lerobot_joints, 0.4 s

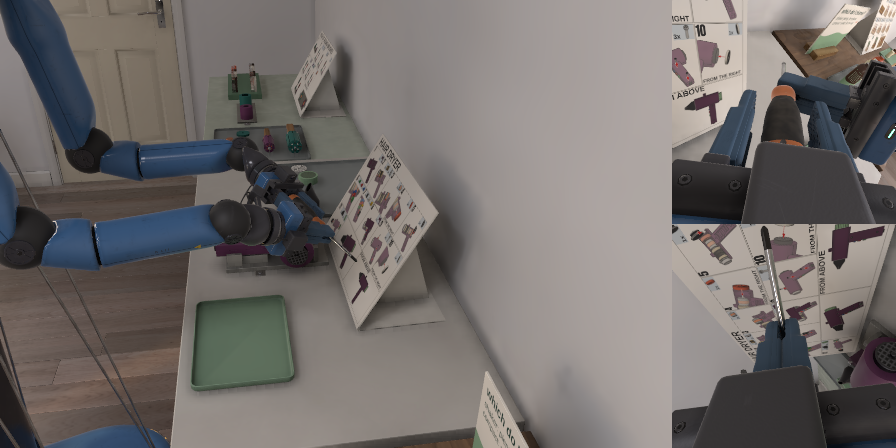R joints -23 14 77 30 -30 70, 648 82 201, 71 57 -42, -46 -7 -88, 5. L joints 8 4 90 65 -54 -50, 613 124 218, 70 -64 -31, -55 -76 34, 50. Torso joints 843. Base. Camera 711 -944 802, -3 87 -49, 100 4 1
{"right_j1.pos": -22.6, "right_j2.pos": 14.4, "right_j3.pos": 76.7, "right_j4.pos": 30.3, "right_j5.pos": -30.2, "right_j6.pos": 69.9, "right_grip.pos": 5, "left_j1.pos": 7.8, "left_j2.pos": 3.8, "left_j3.pos": 89.5, "left_j4.pos": 64.5, "left_j5.pos": -54.1, "left_j6.pos": -50.4, "left_grip.pos": 53, "t1.pos": 843.0, "forward.pos": 0.0, "left.pos": 0.0, "turn_left.pos": 0.0}

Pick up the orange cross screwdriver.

{"right_j1.pos": -22.6, "right_j2.pos": 14.4, "right_j3.pos": 76.9, "right_j4.pos": 30.3, "right_j5.pos": -30.2, "right_j6.pos": 69.9, "right_grip.pos": 0, "left_j1.pos": 6.5, "left_j2.pos": 4.9, "left_j3.pos": 87.5, "left_j4.pos": 64.6, "left_j5.pos": -52.4, "left_j6.pos": -50.7, "left_grip.pos": 53, "t1.pos": 843.0, "forward.pos": 0.2, "left.pos": -0.1, "turn_left.pos": 0.0}
